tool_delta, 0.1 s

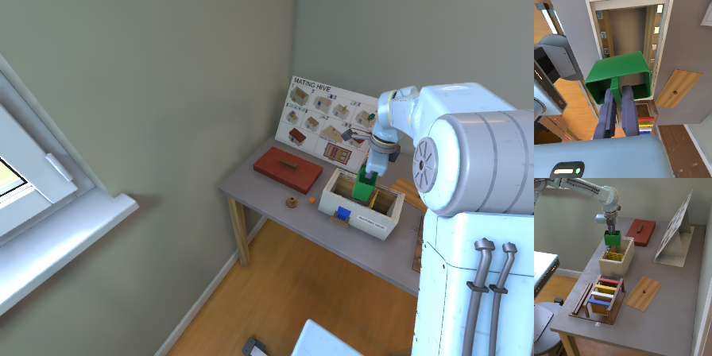R 294 441 455, 0 100 1, 41 -1 91, 9. Base. Camera 640, 0 72 70, 100 0 0

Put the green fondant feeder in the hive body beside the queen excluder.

R449506495500500508491 B500500500
